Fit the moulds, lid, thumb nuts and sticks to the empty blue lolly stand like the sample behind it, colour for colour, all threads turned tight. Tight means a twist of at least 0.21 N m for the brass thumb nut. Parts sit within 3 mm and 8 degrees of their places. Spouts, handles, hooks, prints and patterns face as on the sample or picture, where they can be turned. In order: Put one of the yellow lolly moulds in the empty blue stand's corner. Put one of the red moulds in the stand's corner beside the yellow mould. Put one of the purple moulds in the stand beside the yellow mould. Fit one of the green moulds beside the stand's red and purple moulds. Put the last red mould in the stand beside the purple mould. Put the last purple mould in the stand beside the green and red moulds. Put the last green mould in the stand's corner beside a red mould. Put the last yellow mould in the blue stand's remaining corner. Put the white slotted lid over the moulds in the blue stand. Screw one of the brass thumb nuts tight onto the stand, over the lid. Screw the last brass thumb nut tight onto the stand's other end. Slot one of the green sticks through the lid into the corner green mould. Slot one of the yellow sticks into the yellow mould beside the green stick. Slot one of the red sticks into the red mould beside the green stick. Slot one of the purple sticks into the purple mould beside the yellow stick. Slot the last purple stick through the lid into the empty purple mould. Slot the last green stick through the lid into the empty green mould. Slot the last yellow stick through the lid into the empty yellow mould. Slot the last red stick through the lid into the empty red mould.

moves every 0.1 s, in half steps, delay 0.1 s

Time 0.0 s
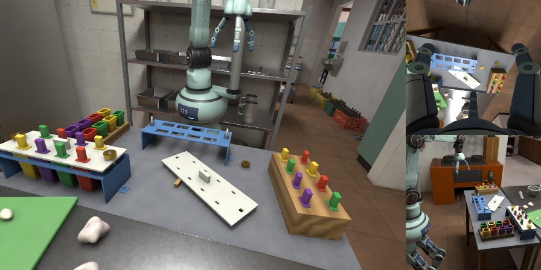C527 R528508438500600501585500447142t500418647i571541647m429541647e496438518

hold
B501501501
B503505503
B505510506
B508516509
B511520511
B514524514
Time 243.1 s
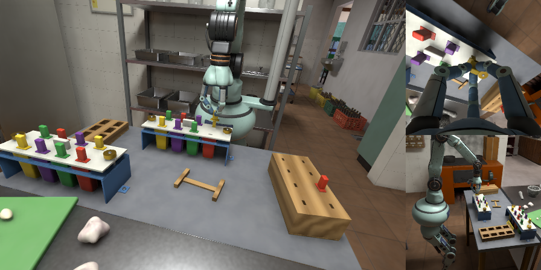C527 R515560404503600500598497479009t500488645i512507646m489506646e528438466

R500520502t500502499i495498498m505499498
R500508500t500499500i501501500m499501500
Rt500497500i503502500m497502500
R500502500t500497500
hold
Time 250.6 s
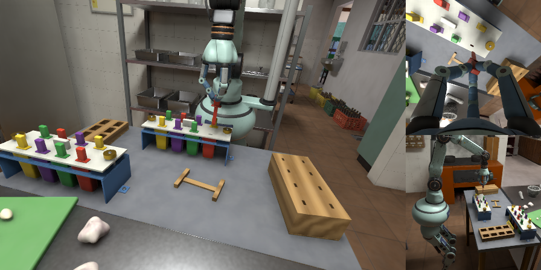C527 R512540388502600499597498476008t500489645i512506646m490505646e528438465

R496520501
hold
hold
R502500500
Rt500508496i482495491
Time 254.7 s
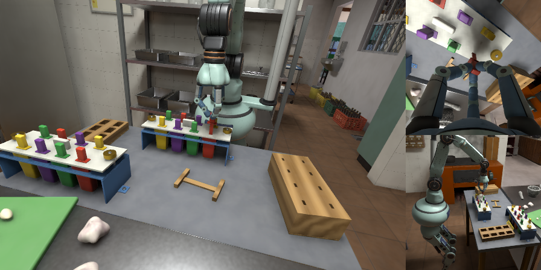C527 R511557389506600497597494479008t500490645i512507646m490506646e525441456

R500534502t500503498i486495493m514495492
R498520502t500501500i495499498m505499498
R500510502t500499500i501501500m499501500
R500504500t500497500i503502500m497502500
Rt500496500i503502500m497502500
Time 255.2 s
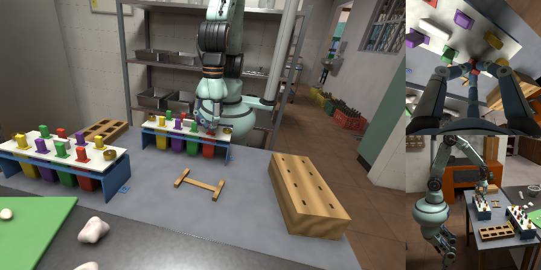C527 R511564389505600497598494479010t500489645i513507646m488506646e524443453

hold
Rt500498500m498502500
R500498500t500497501m498502500
R500486500t500497501
R500470500t500492501i505503500m494503500
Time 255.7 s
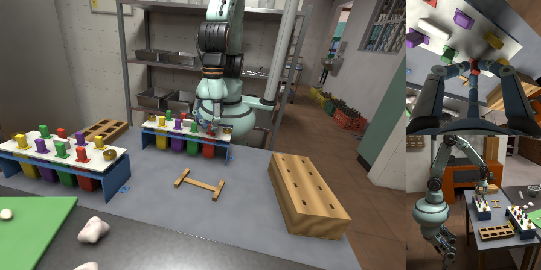C527 R511563389505600497598494479019t500483646i516509646m485509646e524442454

R500446502t500481500i515509500m484509500
R501428506t500481500i516510500m484509500
R504418520t500487500
R508416535
R510418545
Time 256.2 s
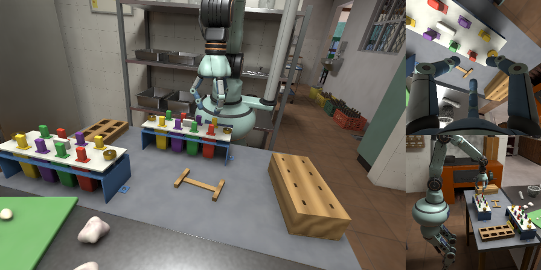C527 R512544393505600496598494479058t500463646i532519646m468518646e528438468

R510428547
R508448537
R505468523
R502486510
hold
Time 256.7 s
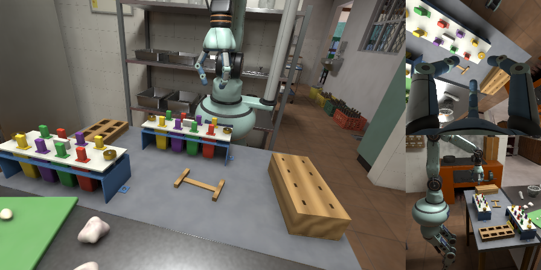C527 R514532402505600497598494479059t500462646i533519646m468519646e531435481

hold
hold
hold
hold
hold
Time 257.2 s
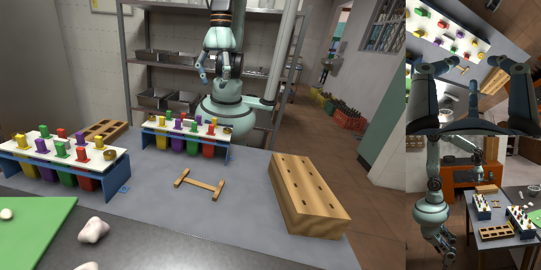C527 R514532401505600497598494479059t500462646i533519646m468519646e531435481

hold
hold
hold
hold
hold
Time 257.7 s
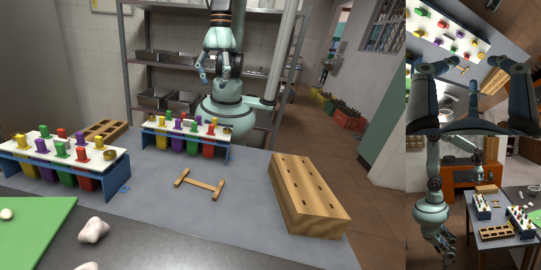C527 R514532401505600497598494479059t500462646i533519646m468519646e531435481

done
